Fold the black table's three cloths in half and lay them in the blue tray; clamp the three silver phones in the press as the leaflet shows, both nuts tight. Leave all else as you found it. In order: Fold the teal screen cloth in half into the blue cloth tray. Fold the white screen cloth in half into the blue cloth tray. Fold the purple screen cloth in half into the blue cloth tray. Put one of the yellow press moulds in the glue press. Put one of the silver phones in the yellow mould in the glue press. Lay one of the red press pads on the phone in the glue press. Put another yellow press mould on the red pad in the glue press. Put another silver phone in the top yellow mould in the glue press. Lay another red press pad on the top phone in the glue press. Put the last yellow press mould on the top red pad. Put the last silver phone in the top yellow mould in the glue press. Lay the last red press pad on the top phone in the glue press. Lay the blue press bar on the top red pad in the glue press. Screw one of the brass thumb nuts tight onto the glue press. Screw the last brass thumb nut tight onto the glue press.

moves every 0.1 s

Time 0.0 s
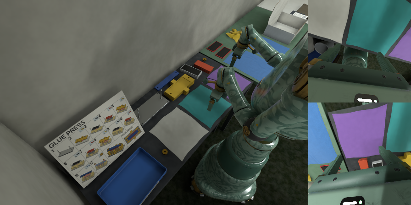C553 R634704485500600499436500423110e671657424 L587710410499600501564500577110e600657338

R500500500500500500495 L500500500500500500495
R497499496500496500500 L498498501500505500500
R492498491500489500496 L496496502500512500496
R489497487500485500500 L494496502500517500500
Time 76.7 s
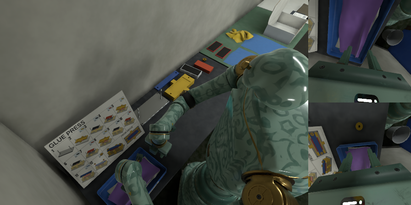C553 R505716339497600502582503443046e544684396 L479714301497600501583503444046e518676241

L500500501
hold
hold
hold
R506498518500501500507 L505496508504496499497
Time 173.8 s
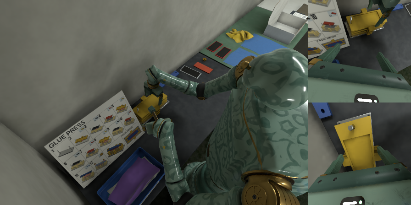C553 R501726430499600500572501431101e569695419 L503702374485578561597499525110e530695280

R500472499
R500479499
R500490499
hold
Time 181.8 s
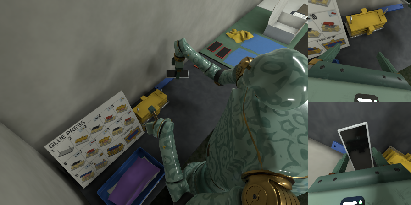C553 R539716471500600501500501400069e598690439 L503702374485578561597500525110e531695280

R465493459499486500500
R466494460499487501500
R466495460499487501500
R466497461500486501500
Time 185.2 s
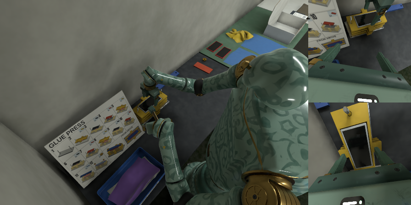C553 R497724425500600500571500430085e566691422 L503702374485578561597499525110e531695280

R501492500
hold
hold
hold
R502495502500505500500
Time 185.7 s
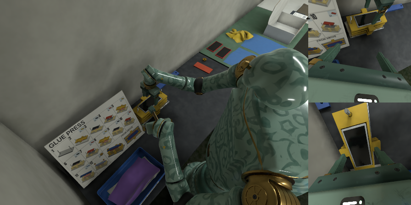C553 R497722425500600500571500429085e565691424 L503702374485578561597499525110e531695280

R505490505500509500500
R508490508500511500500
R511491511500511500500
R515492514500511500500
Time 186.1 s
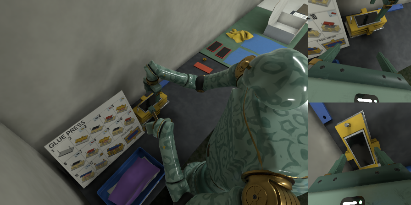C553 R501718429499600500558500419085e568690427 L503702374485578561597499525110e531695280

R517493517500510500497e515497517
R520495520500510500500
R523495523499511499500
R525496525499511499500
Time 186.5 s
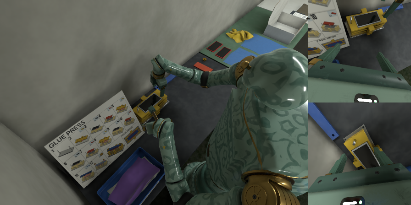C553 R510716439500600500544500410082e576689434 L503702374485578561597499525110e531695280

R527497527500511500500
R529498529500510500500
R531499530500510499500
R532499531500511499500
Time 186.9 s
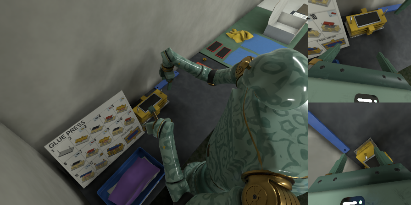C553 R524715452500600500528500404082e587689439 L503702374485578561597499525110e530695280

R534500533500511500500
R535501534500510500500
R536501534501510499497e526497505
R536502535501511499500e525497504
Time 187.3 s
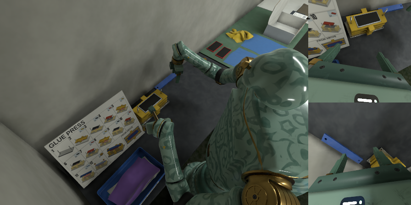C553 R537715465499600500514500401079e599689440 L503701374485578561597499525110e530695280

R537503535500511499500
R537504535500511499500
R536505535501511499500
R536505534501511499500
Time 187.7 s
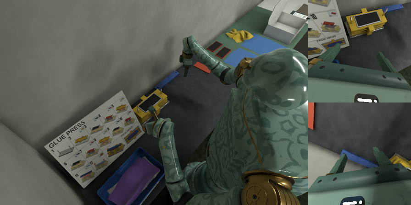C553 R554717480499600500497500400079e608689440 L503702374485578561597499525110e531695280

R536506533500510500500
R536507533500510500500e508498500
R535508532500511499500
R533508531501511499500
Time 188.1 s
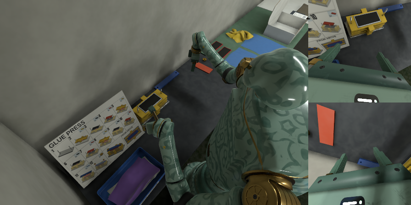C553 R572720497499600499479499402079e611688440 L503701374485578561597499525110e531695280

R532509529501511499497
R530510527501511499500
R528510526501511500500
R526511523500511500500e486498504
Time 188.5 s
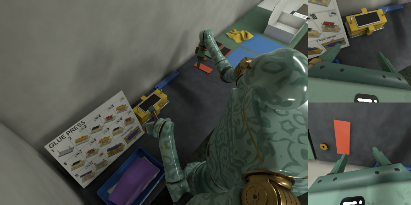C553 R585724508499600500462499407076e608687442 L503702374485578561597499525110e531695280

R523512521500511499500
R520513519501510499500
R518514517501510499500e483495506
R515515513501511499500
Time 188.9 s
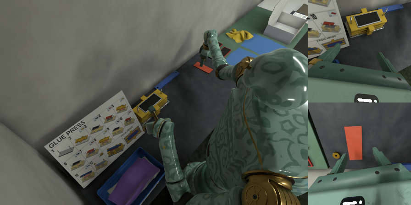C553 R594730516499600500448499415076e602685445 L503702374485578561597500525110e531695280

R511516510500511499500
R507517507500510499500
R504517504501510500500
R501510501501506500500
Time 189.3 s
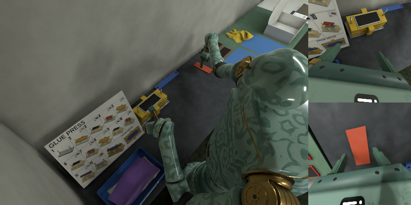C553 R597738519499600500435499424076e598682447 L503702374485578561597500525110e531695280

R500503500
hold
hold
R499504500
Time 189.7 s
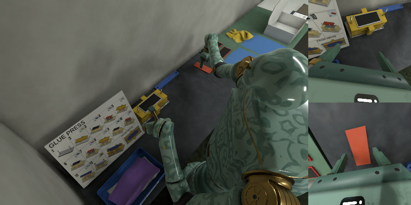C553 R597738519500600500435500424076e597682447 L503702374485578561597499525110e531695280

R499508500
R500511499500501500500
R500512499
R500511500
